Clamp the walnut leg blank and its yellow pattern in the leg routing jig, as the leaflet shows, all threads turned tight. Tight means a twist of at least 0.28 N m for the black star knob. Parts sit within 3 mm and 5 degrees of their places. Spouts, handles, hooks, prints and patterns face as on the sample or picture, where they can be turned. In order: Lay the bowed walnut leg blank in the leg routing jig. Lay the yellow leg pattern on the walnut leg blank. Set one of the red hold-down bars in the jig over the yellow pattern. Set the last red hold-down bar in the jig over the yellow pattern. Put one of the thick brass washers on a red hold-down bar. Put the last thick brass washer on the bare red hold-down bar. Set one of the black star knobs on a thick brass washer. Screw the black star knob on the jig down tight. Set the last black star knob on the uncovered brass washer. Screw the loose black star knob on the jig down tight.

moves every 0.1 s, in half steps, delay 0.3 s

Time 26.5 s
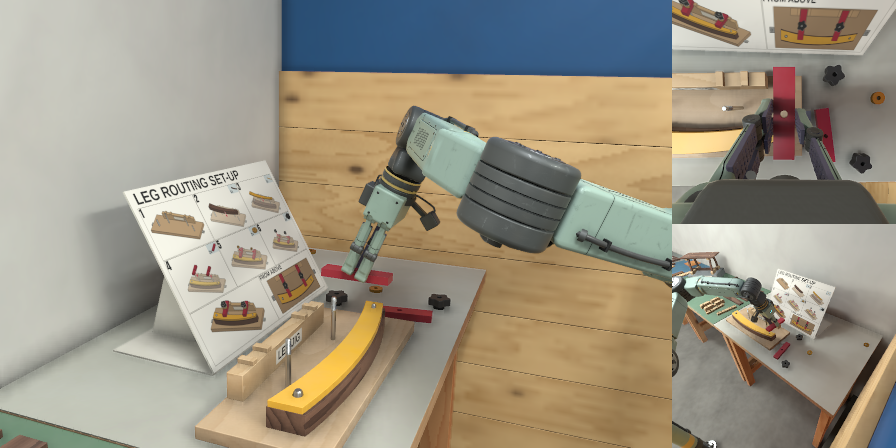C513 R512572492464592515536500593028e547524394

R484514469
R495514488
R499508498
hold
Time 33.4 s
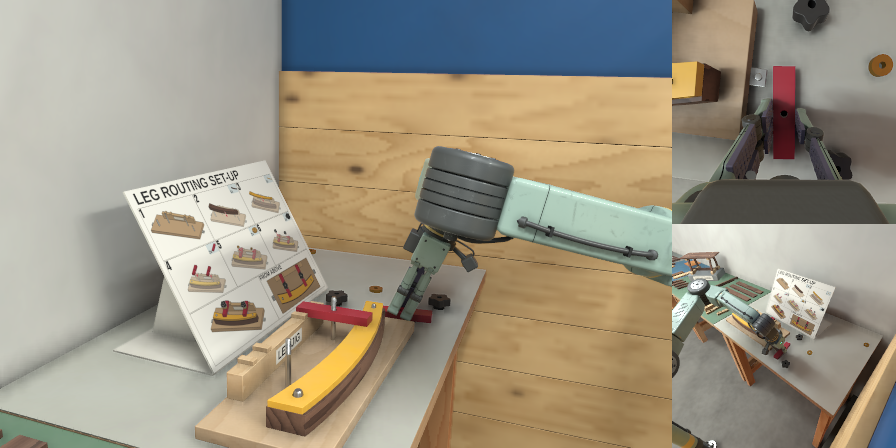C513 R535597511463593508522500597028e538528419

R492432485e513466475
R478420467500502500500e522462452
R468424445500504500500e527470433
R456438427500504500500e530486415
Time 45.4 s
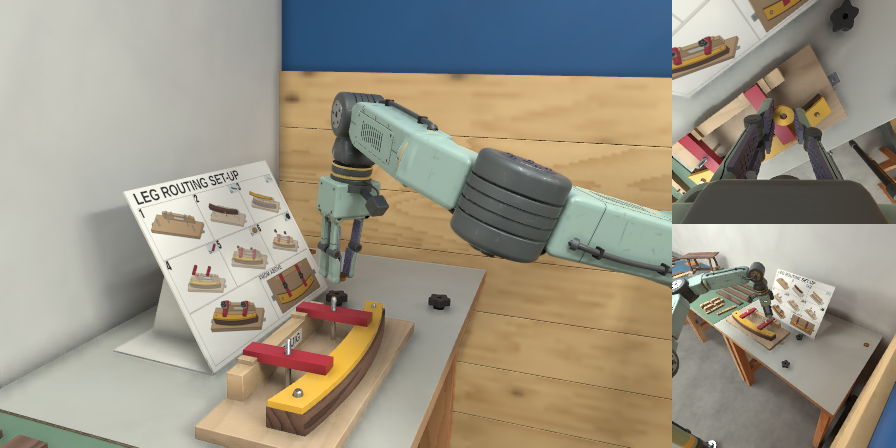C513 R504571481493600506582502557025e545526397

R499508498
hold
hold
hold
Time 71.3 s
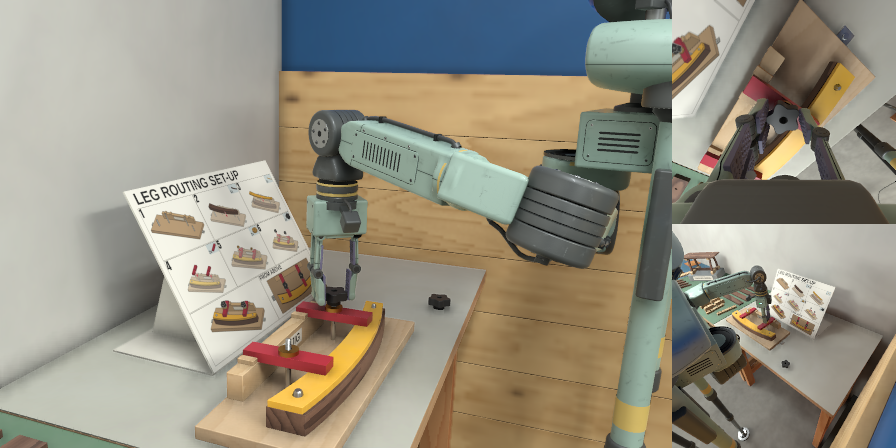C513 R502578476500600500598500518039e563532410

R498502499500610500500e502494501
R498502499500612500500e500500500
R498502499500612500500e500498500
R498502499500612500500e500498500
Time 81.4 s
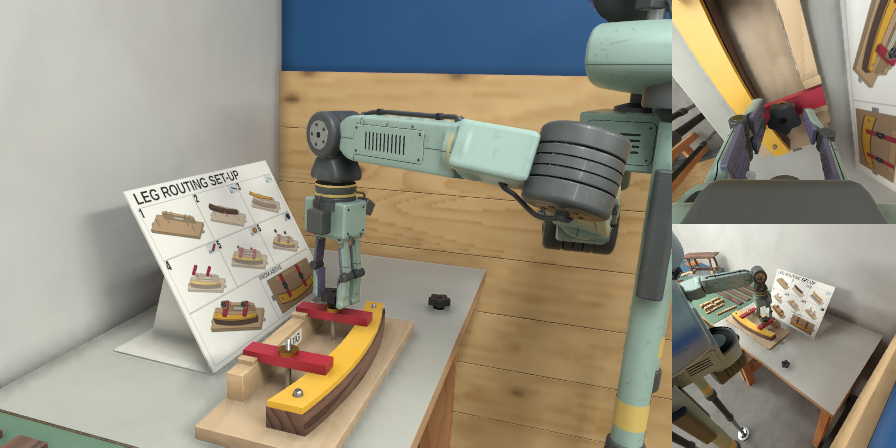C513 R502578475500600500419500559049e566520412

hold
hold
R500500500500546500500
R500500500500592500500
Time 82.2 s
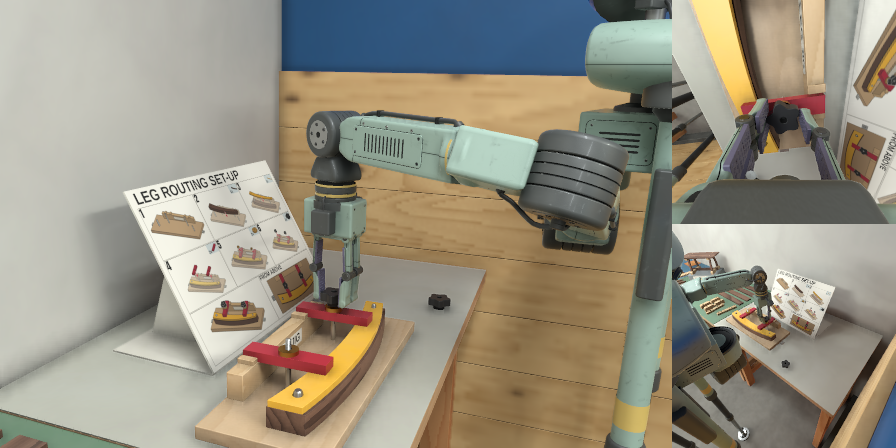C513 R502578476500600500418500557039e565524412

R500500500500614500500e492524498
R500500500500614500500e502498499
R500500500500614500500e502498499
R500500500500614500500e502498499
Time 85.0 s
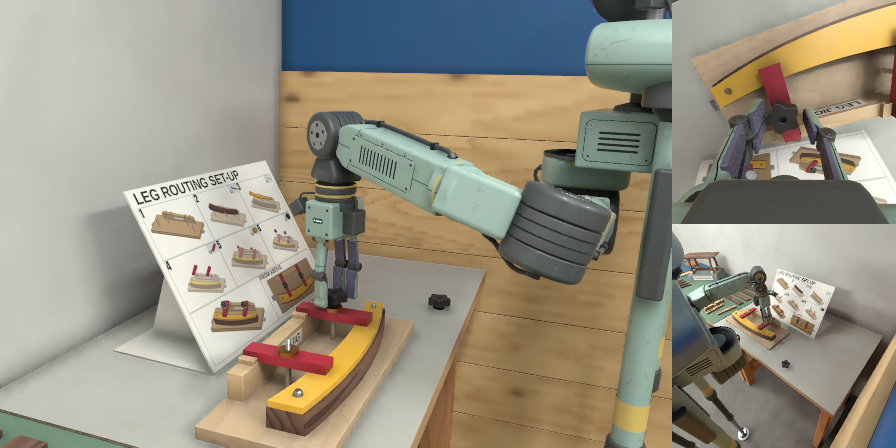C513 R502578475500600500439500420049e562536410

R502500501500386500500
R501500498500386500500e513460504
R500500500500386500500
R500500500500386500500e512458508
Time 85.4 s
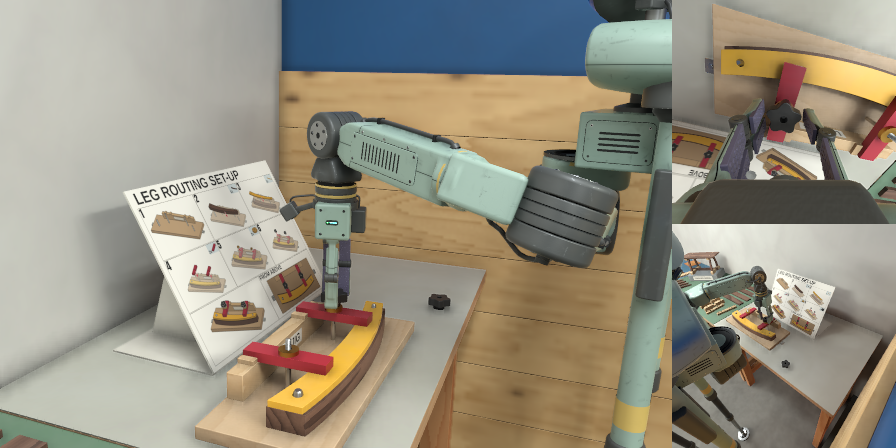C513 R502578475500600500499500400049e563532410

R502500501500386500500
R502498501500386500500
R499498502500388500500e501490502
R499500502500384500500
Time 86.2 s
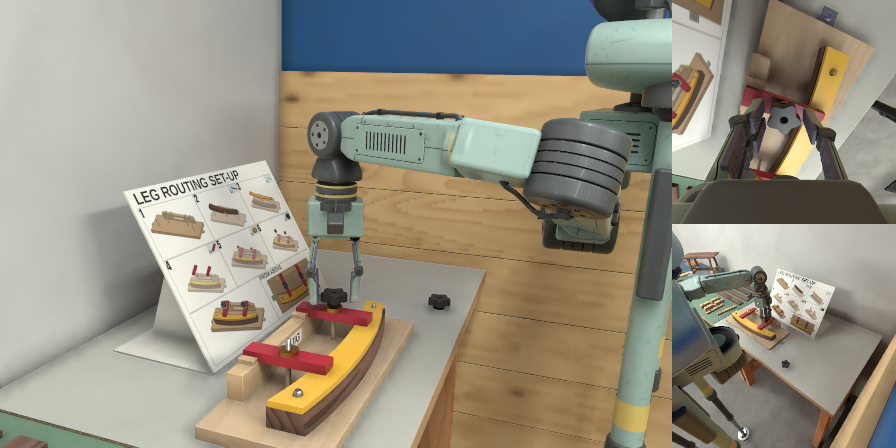C513 R502578476500600500600500509049e567520412

R499500502500386500500e496508499
R498500499500386500500
R498500499500386500500e501502498
R500500500500386500500e500500500
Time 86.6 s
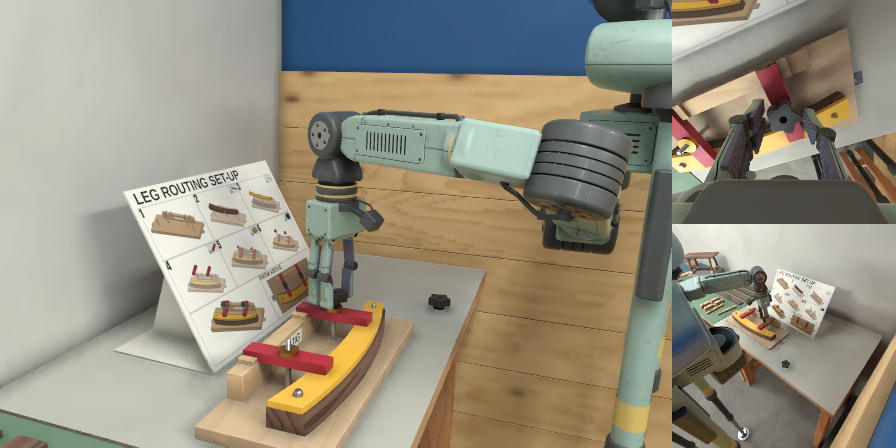C513 R502578476500600500559500581049e567520412

R499500502500386500500e498504499
R500500500500386500500e500502500
R498500499500384500500
R498500499500386500500e498502499
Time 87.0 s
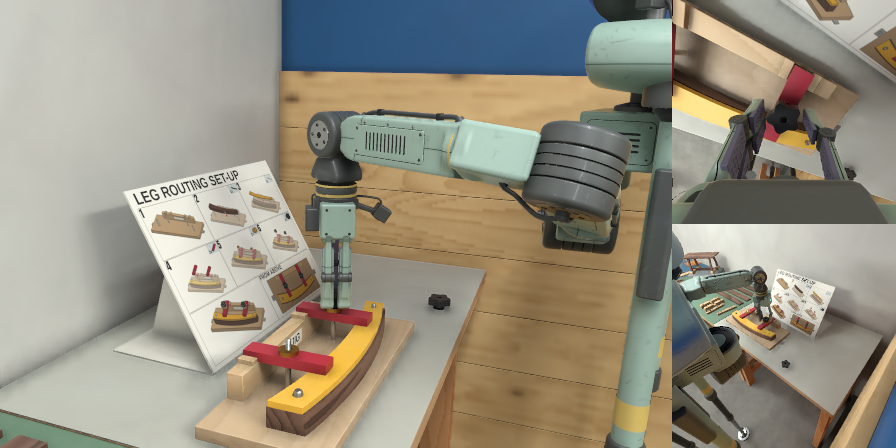C513 R502578476500600500480500598049e567520412

R500500500500394500485
R500502500500426500500
R501500498500464500500
hold
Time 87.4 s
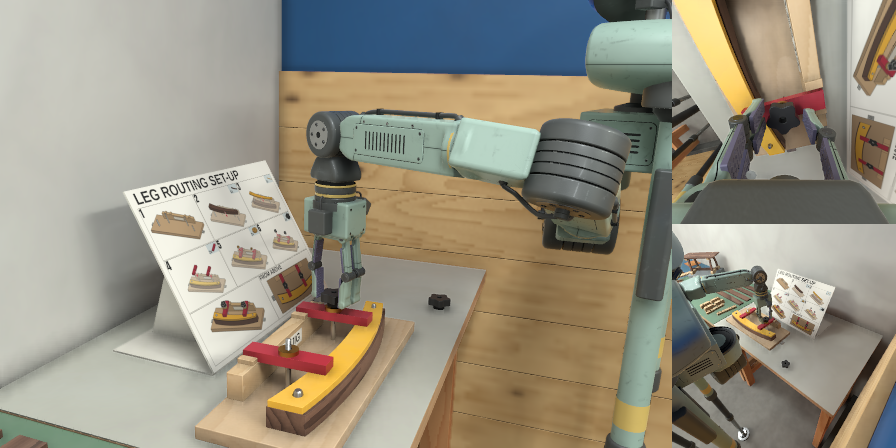C513 R502578476500600500414500551049e567520413

hold
R500500500499500502500
hold
R500500500500500500500
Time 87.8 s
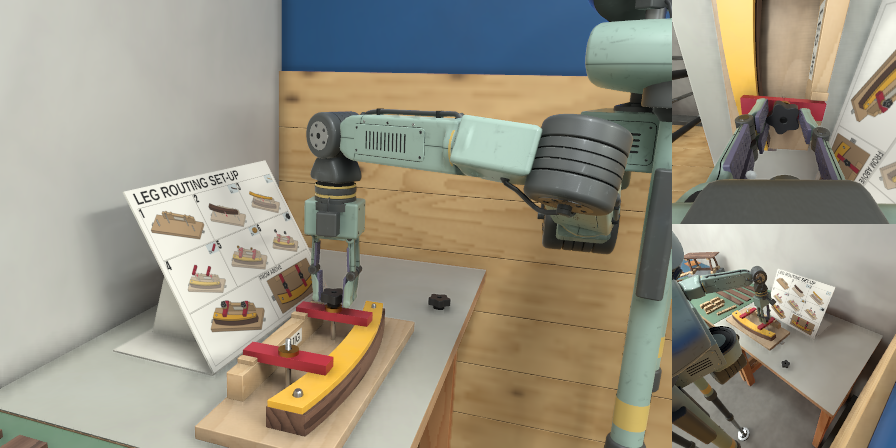C513 R502578475500600500404500528039e567519413

hold
R500500500500508500500
R500500500500546500500
R500500500500588500500e492532492
R500500500500610500500
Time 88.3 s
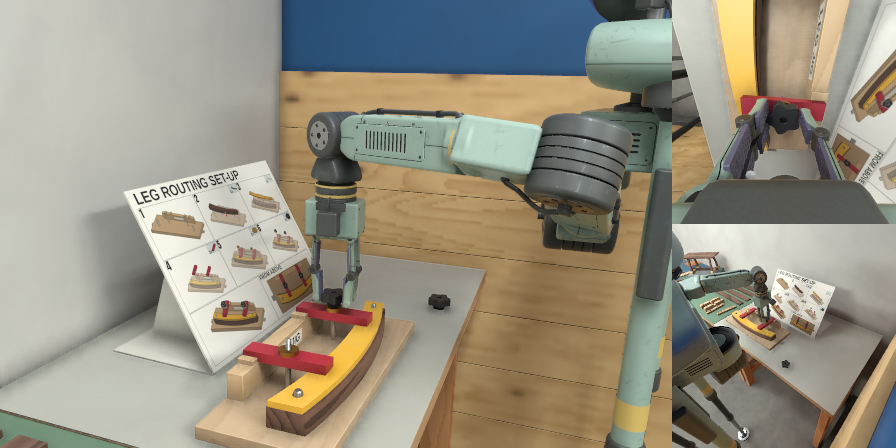C513 R502578476500600500404500529039e567518413

R500500500500614500500e487538494
R500500500500616500500
R500500500500614500500e489536495
R500500500500614500500
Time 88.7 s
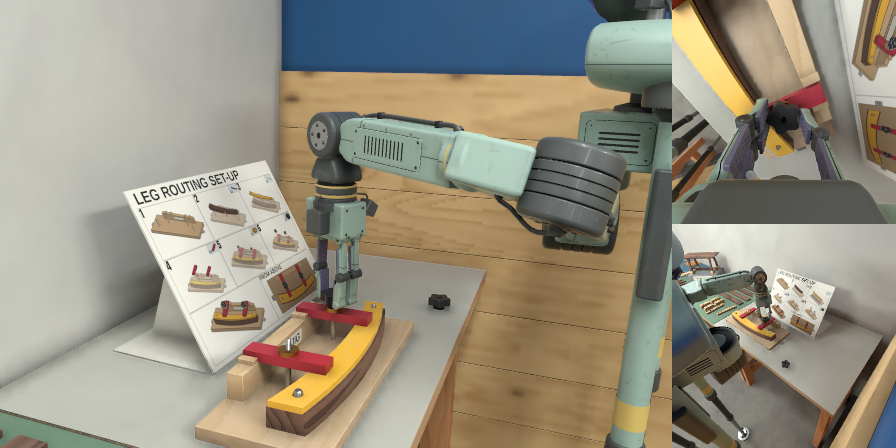C513 R502578476500600500440500580039e565524411

R500500500500614500500e494520498
R500500500500616500500e502496501
R500500500500612500500e500500500
R500500500500616500500e502498499
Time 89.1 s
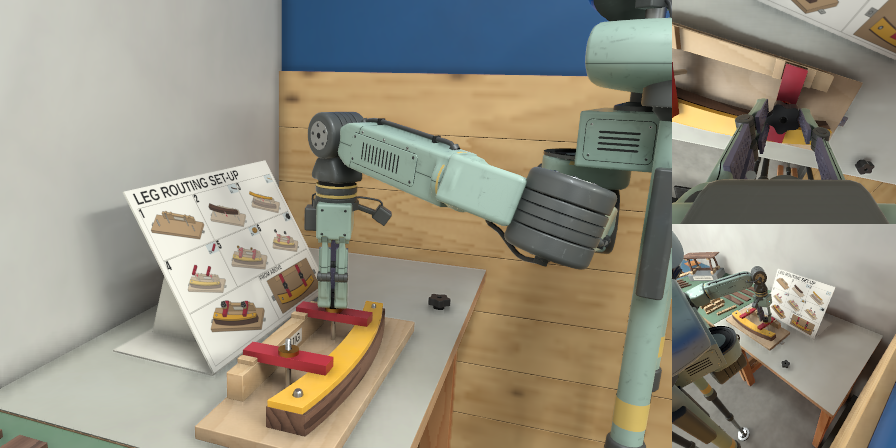C513 R502578476500600500519500598039e563532410

R501500498500616500500e502496501
R501500498500614500500e498504501
R501500498500614500500e502496501
R499500498500614500500e499496502
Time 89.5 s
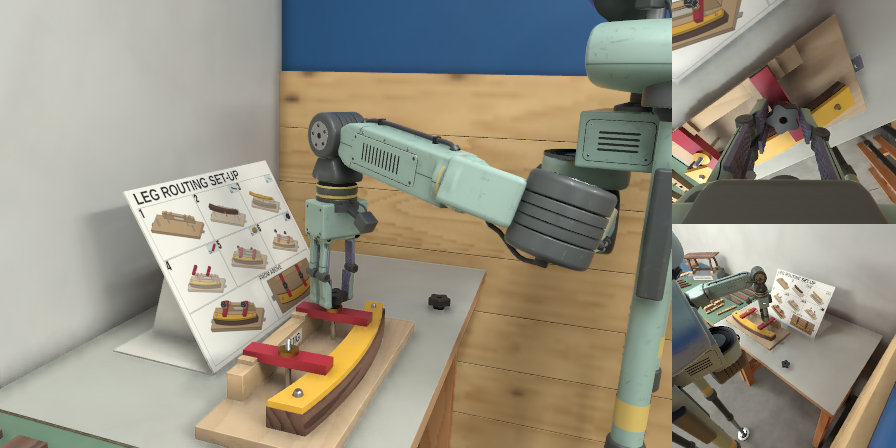C513 R502578476500600500586500551039e563533410

R498500499500614500500e498506499
R498500499500614500500e502496499
R498500499500614500500e500500500
R498500499500616500500e499494502
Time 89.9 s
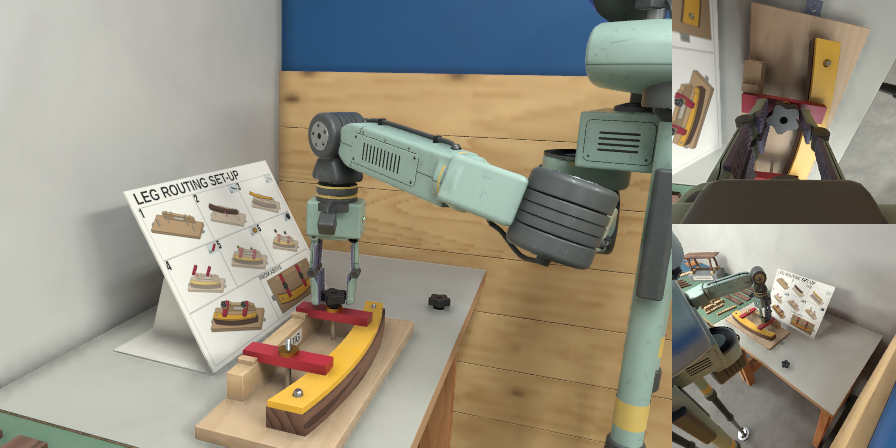C513 R502578475500600500596500471039e563532410

R498500499500614500500e499494502
R498500499500612500500
R498500499500614500500e492526498
R498500499500616500500
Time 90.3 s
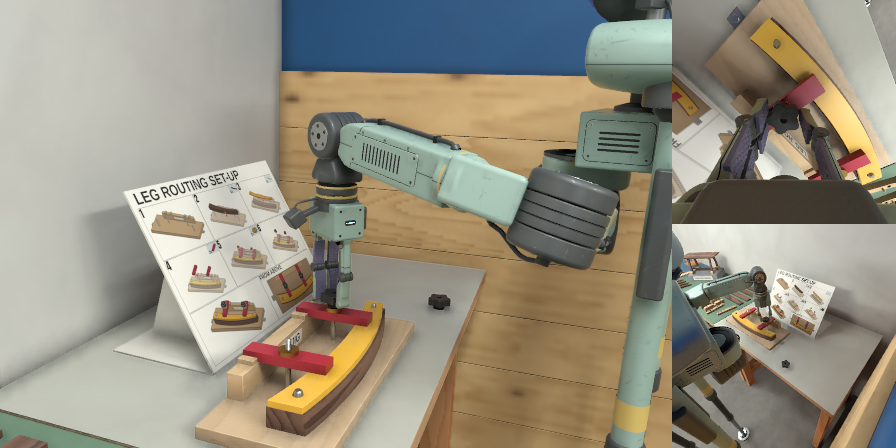C513 R502579475500600500542500409039e563532410

R498500499499606502500e492528500
R498500499499568502500
R498500499500530500510
R498500499500510500500
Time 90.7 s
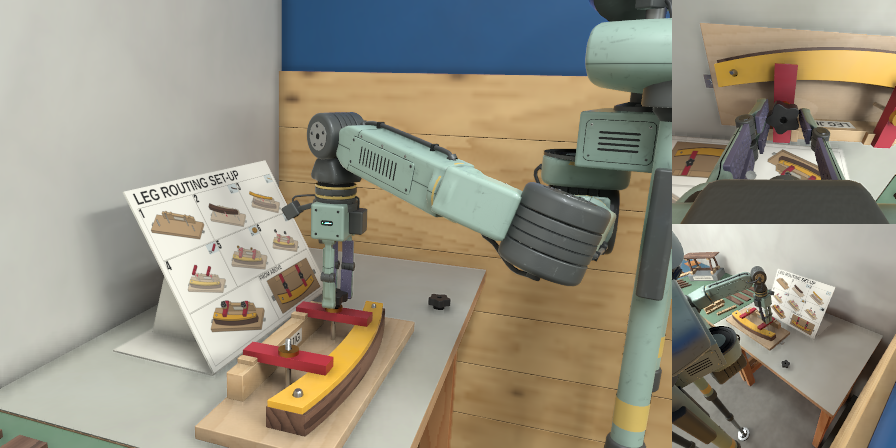C513 R502579475500600500461500408039e562537410

R498500499500506500500
hold
hold
R502500501
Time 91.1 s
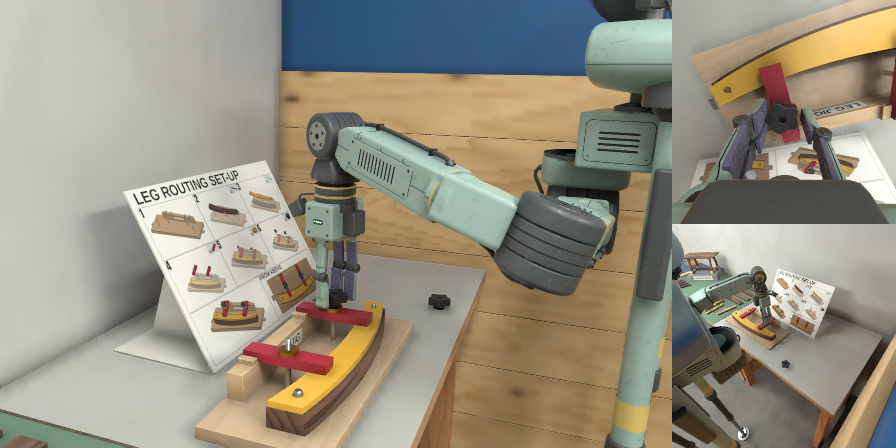C513 R502579475500600500441500419047e561539410

hold
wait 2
R500500500500454500500e508472500
R500500500500408500500e523434500
R501498498500388500500e524432503
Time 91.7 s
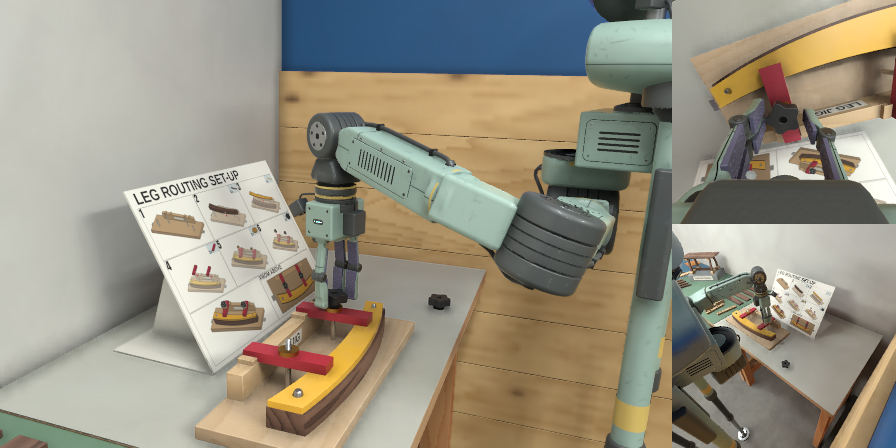C513 R502579475500600500440500420049e561540410

R502498501500386500500
R500500500500386500500e513464504
R500500500500388500500e508478502
R502498501500388500500
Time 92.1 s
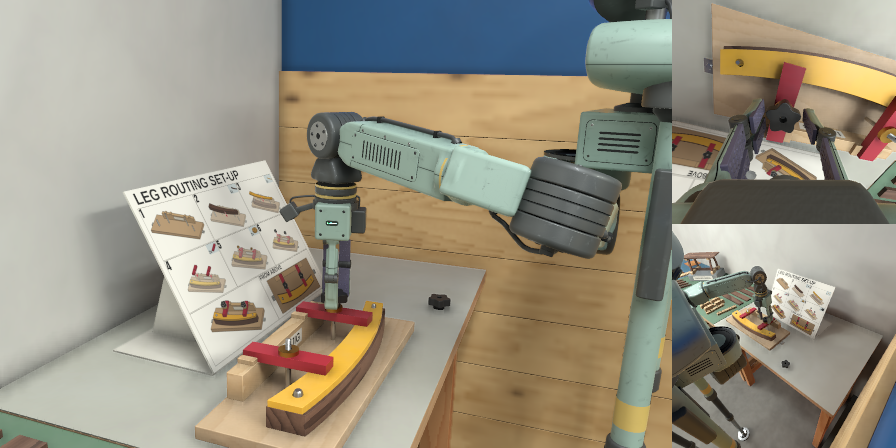C513 R502578475500600500500500400049e564530411

R502500501500388500500e511468505
R500502500500388500500
R500500500500384500500e505484504
R499500502500384500500e496508499
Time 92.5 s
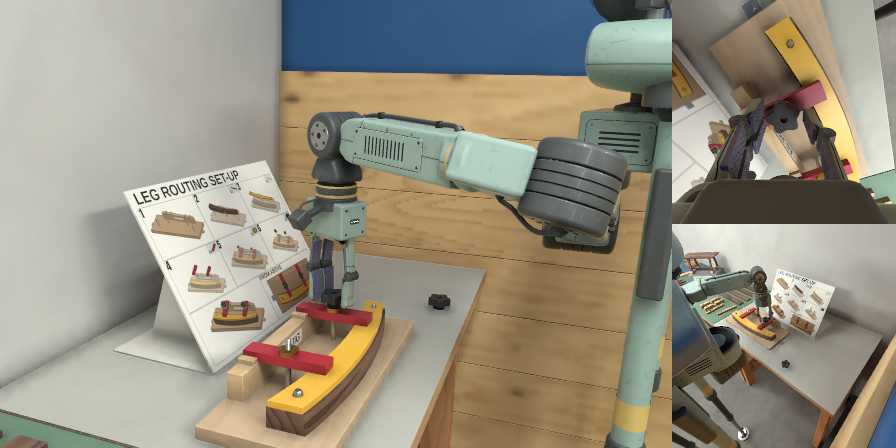C513 R502578475500600500574500432049e566524411

R500500500500386500500
R499500502500384500500e501502498
R500500500500384500500
R498500499500386500500e496508499
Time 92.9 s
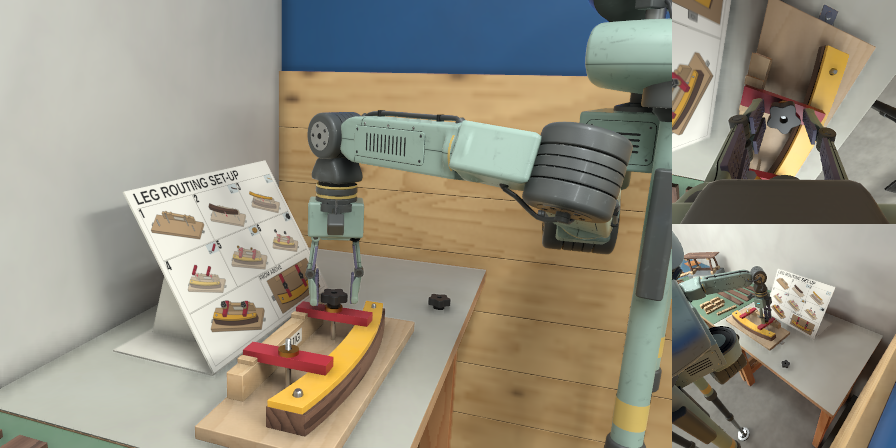C513 R502579475500600500600500509049e567520412

R500500500500388500500
R499500502500386500500e498504499
R500500500500386500500e500500500
R498500499500386500500
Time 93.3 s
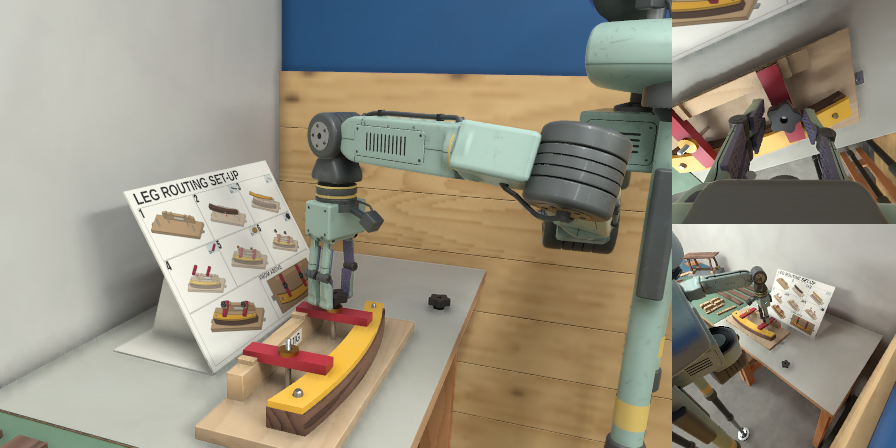C513 R502578475500600500559500581049e567520412

R500500500500386500500e500500500
R500500500500388500500e498506499
R500500500500386500500e497510497
R498500499500388500500
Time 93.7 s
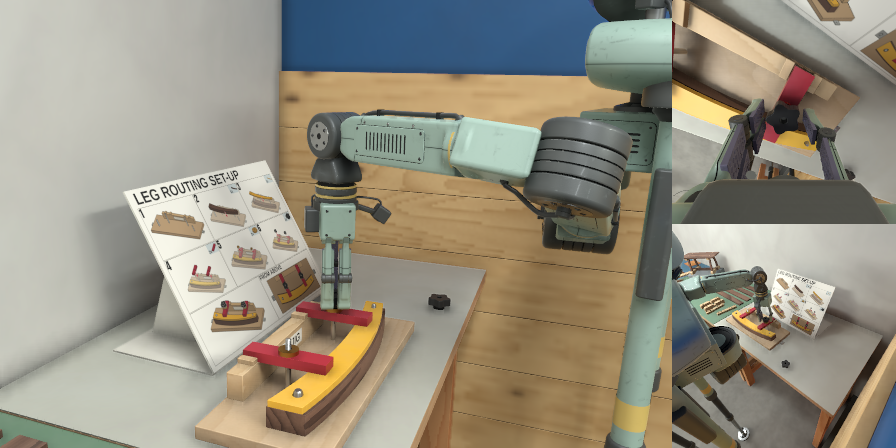C513 R502578476500600500480500598049e567519413

R500500500500392500480e498506499
R500500500500426500500
R500500500500466500500
hold
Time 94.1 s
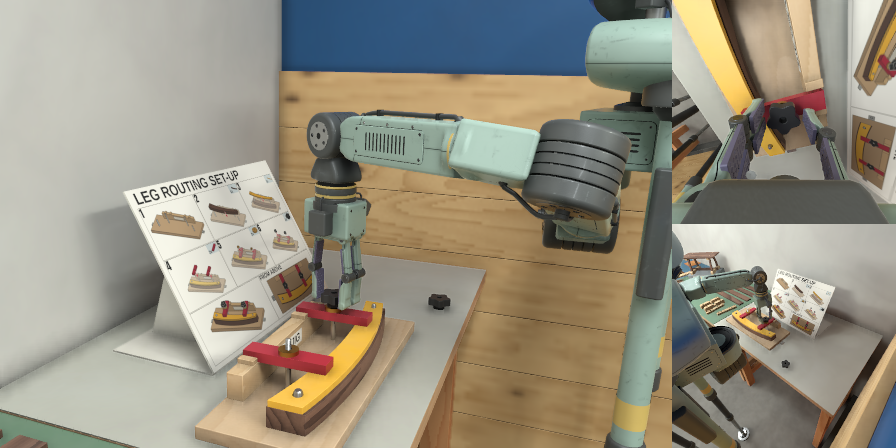C513 R502579476500600500414500550049e566520412

hold
hold
R500500500500532500500
R499500502500564500500
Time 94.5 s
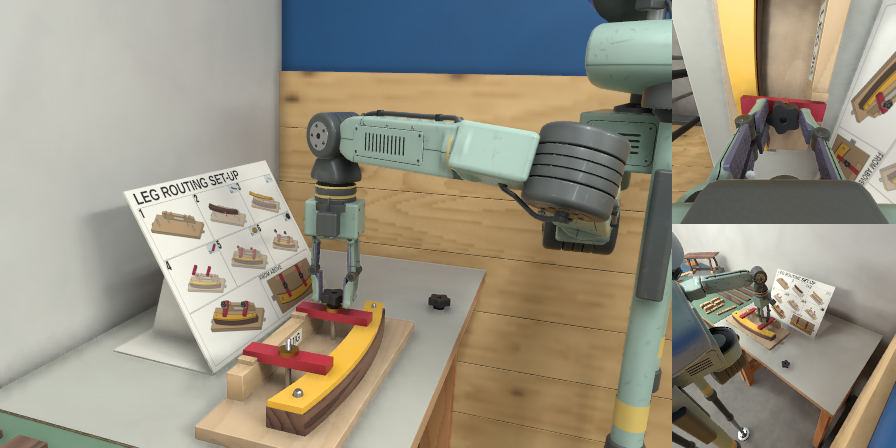C513 R502579475500600500404500528040e566520412

R499500502500580500500
R500500500502580501500
R500500500502578501500e493526496
R500500500500574500500
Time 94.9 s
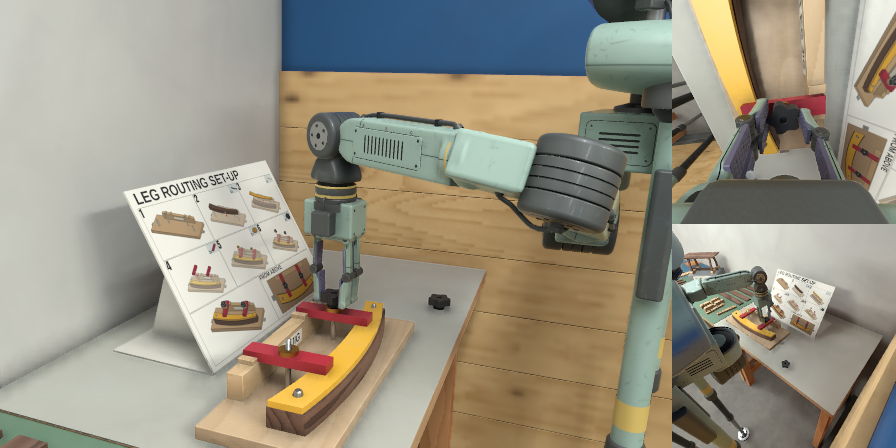C513 R502579475500600500416500555039e566523412

R500500500500548500500
hold
hold
R500500500500500500500
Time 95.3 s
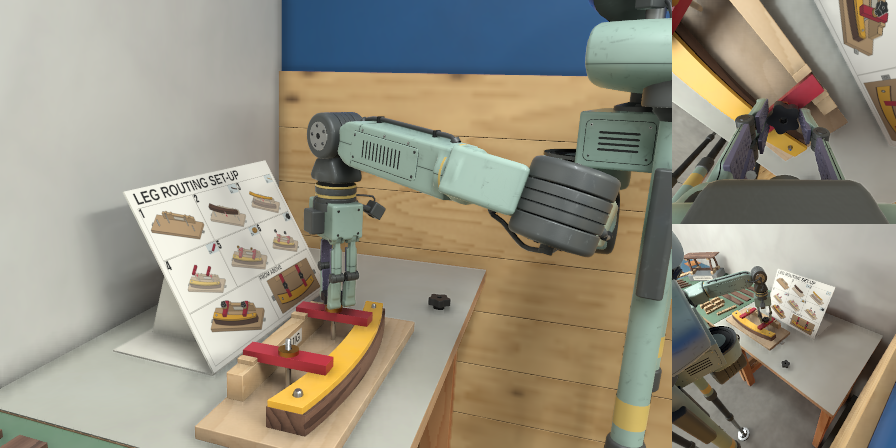C513 R502579476500600500457500590039e564529411

R500500500500508500500
R500500500500546500500
R500500500500588500500e492526498
R500500500500608500500e501506498
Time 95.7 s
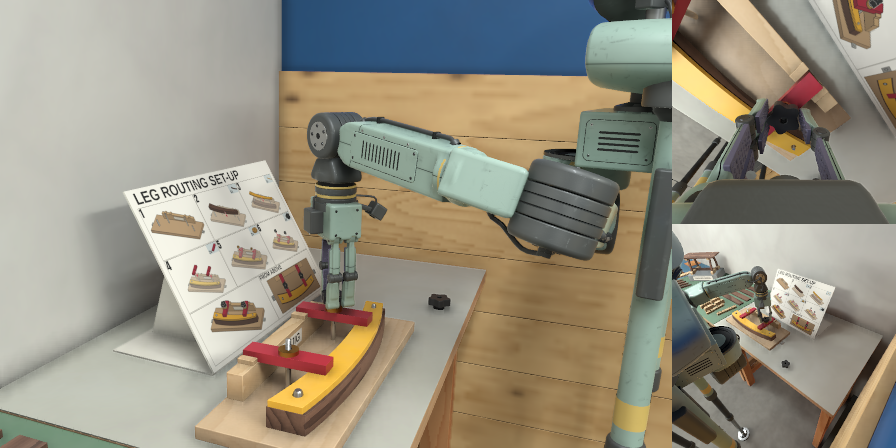C513 R502579476500600500460500592039e563530411

R500500500500606500500e504492499
R500500500500568500500
R500500500500524500500
hold
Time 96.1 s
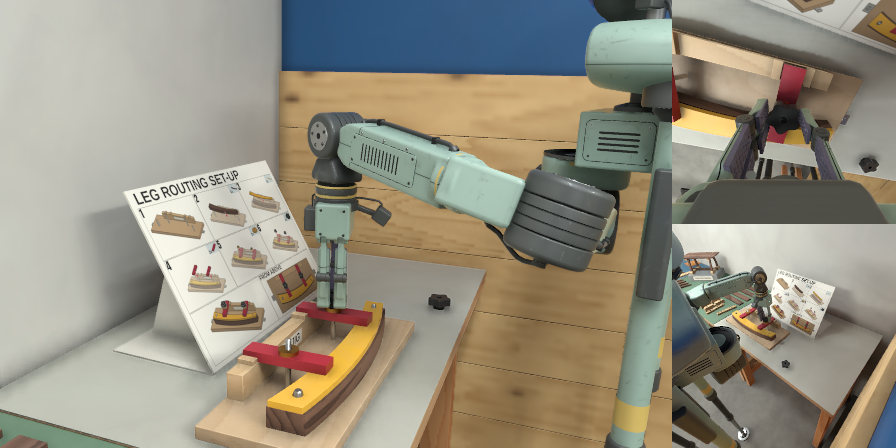C513 R502579476500600500522500597039e563533410

hold
R500500500500546500500e499512498
R501500498500592500500e504494499
R501500498500614500500e504494499
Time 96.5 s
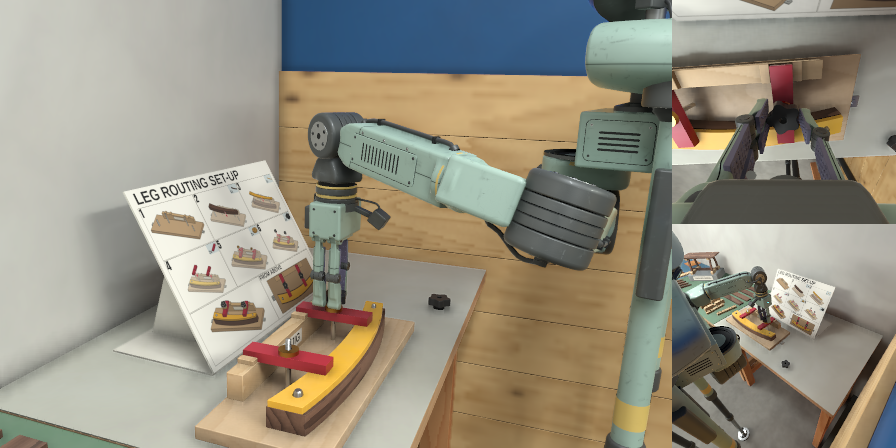C513 R502579476500600500541500591039e563533410

R501500498500606500500
R501500498500570500500
hold
R500500500500504500500
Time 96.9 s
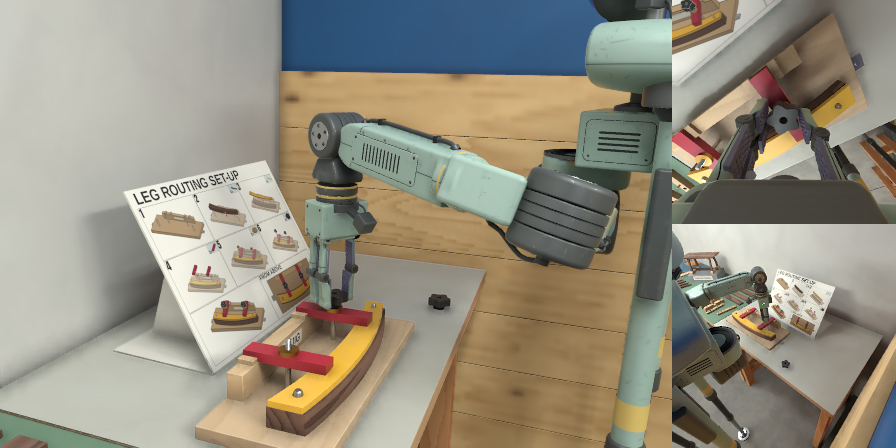C513 R502579476500600500587500549039e563532410

hold
R501500498500508500500e504486501
R501500498500546500500e508474502
R501500498500586500500e501492502
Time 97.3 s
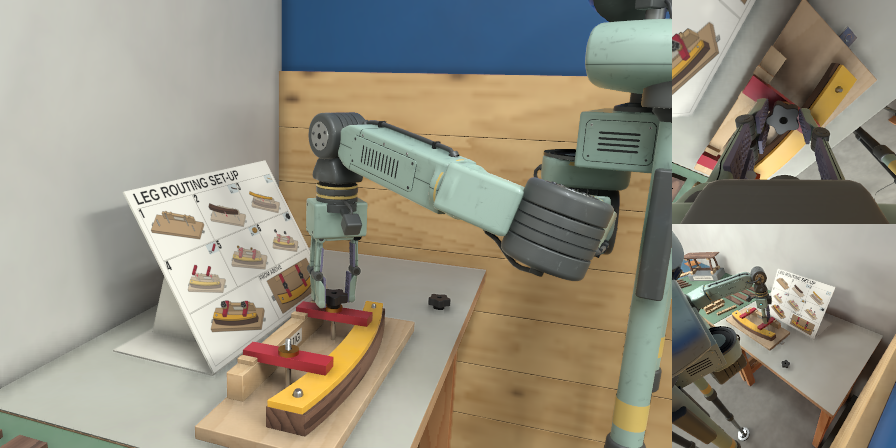C513 R502579476500600500595500530039e562535410

R499500498500608500500e502496501
R499500498500608500500e501490502
R499500498500570500500
hold
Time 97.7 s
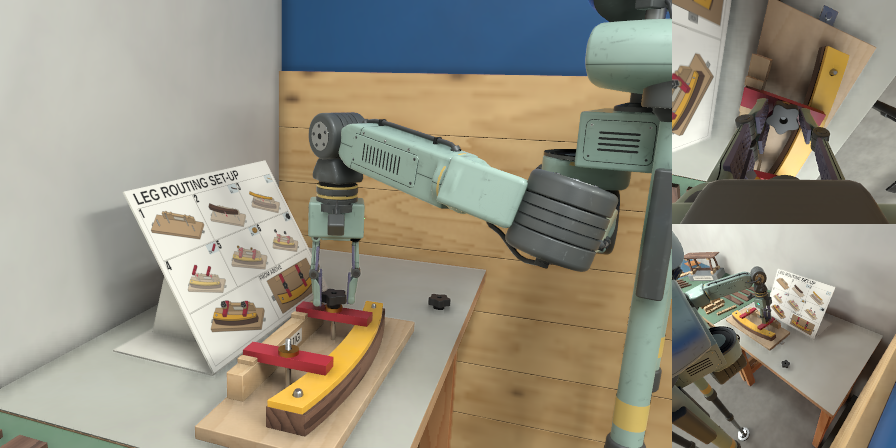C513 R502579476500600500599500489039e563533410

hold
hold
R498500499498526499500
R498500499498544499500
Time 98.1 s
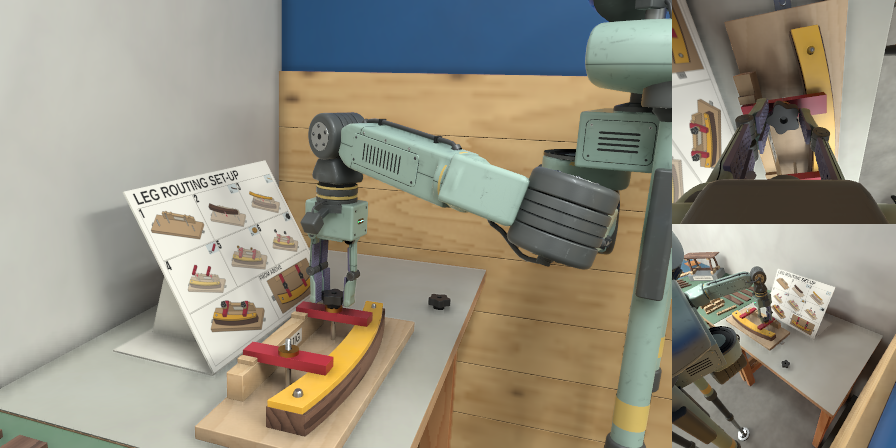C513 R502579475500600500587500450039e563532410

R498500499500534500500e498506499
R500500500500516500500
hold
hold
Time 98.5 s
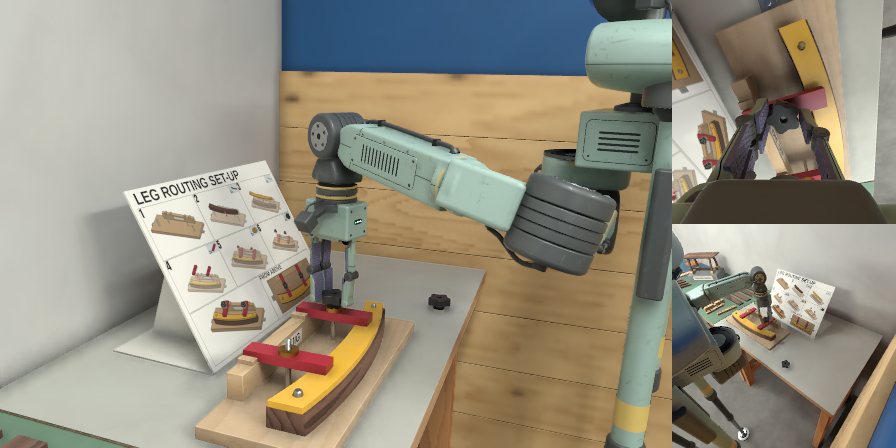C513 R502579475500600500577500436039e563534410

R500500500500534500500e498502501
R500500500500558500500e504486501
R502500501500546500500
Re504490501
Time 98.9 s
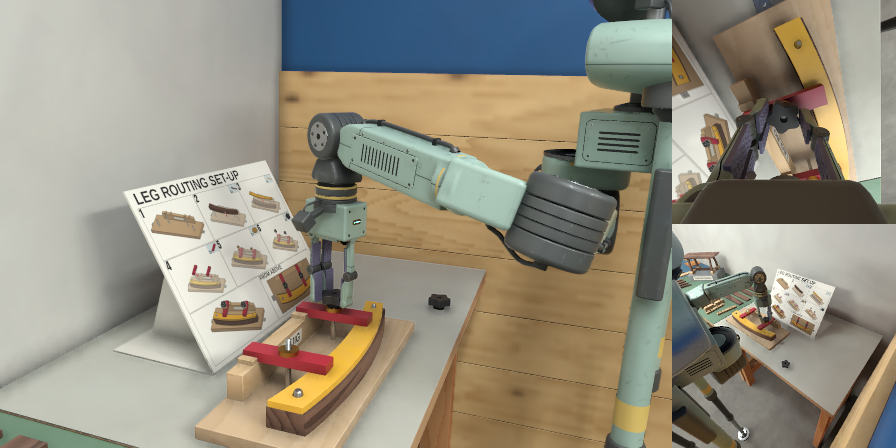C513 R502579475500600500573500432039e563534410

hold
hold
R504500501501504498513
hold
